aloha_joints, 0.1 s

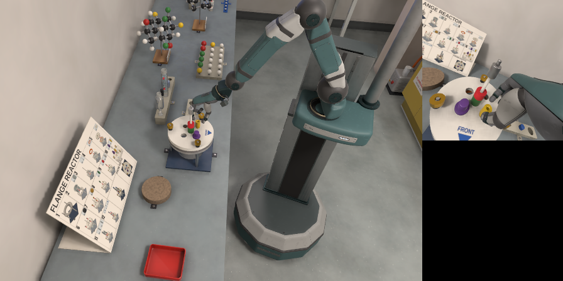R joints 71 23 126 -11 21, 252 -479 199, 24 -3 -97, 3 -100 4, 15, tips 15 26 124, 15 68 125, 6 44 74. Torso joints 700. Base. Camera 1177 -126 1173, -64 -20 -74, -35 93 5
[1.241, 0.409, 2.205, -0.194, 0.374, 0.16, 0.015, 0.026, 0.124, 0.015, 0.068, 0.125, 0.006, 0.044, 0.074, 0.700, 0.000, 0.000, 0.000]

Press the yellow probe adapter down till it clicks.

[1.233, 0.376, 2.242, -0.189, 0.373, 0.16, 0.014, 0.026, 0.124, 0.015, 0.067, 0.125, 0.006, 0.044, 0.074, 0.700, 0.000, 0.000, 0.000]
